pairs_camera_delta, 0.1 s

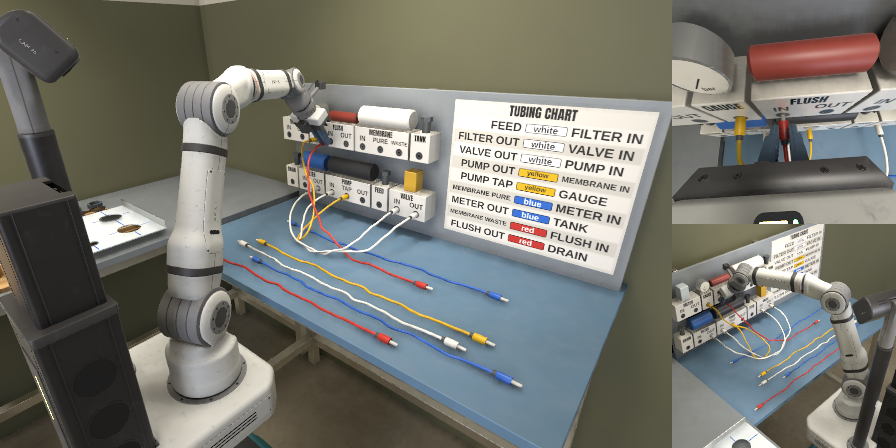R -37 -260 1265, 40 54 74, 76 26 -60, 13. Camera 531, -2 -92 -40

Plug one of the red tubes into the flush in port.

position x=+5 y=-2 z=+5 rotation rx=+0.1 ry=+0.5 rz=+0.1 grip=-13
